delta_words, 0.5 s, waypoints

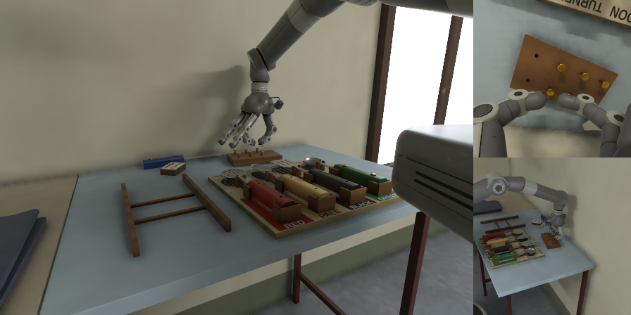R 66 193 899, -6 100 -6, -81 -8 -58, 16, tips 0 -21 158, 30 123 158, 0 18 160, -30 124 157. Camera 248, -1 26 97, 100 2 0

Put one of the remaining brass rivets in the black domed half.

R down 14 away 1 tipaway 0t500500500i500502498m500500500r500500500
